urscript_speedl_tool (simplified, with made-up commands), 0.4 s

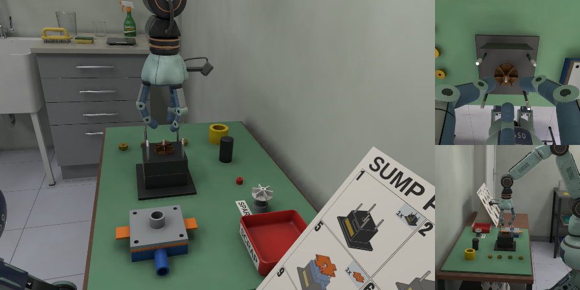R -98 269 646, 0 100 1, -24 1 -97, 35, tips 0 -25 147, 22 13 147, -22 13 147. Base. Camera 435, 3 45 90, 100 -6 0

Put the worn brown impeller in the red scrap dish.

speedl(in_tool([-0.010, 0.005, -0.001, 0.01, 0.01, 0.03]), a=5)
rq_move(192)
set_thumb([0.000, 0.000, 0.000])
set_index([0.000, 0.000, 0.000])
set_middle([0.000, 0.000, 0.000])
set_base([0.000, 0.000, 0.000])
